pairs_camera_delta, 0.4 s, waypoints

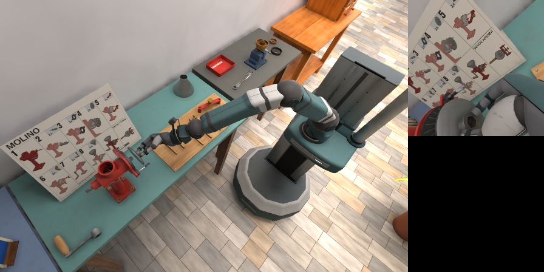R -247 64 874, -71 62 -34, -58 -22 79, 11, tips 13 30 124, 15 66 125, 7 45 63. Base. Camera 944, 9 -55 -83

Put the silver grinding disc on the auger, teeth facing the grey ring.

position x=-3 y=+1 z=-5 rotation rx=-7.3 ry=+0.6 rz=+2.2 grip=-11 thumb thumb_x=+5 thumb_y=+23 thumb_z=-8 index index_x=+4 index_y=-22 index_z=-8 middle middle_x=+0 middle_y=+0 middle_z=+0 | base forward=+0 left=+0 turn_left=+0.0
